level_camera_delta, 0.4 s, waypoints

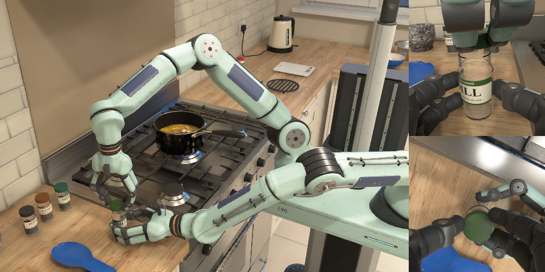R -265 792 1020, 0 100 0, 99 0 -16, 31, tips 0 -27 176, 15 23 177, -15 29 178. L -256 873 1012, -93 21 29, 29 0 96, 36, tips 0 30 176, 15 -28 178, -15 -28 178. Camera 911, 0 49 87, 100 0 0

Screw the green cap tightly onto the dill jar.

R500509500500500500485t500527489i500479492m500477492 L500500500500500500485t500472489i500521492m500521493
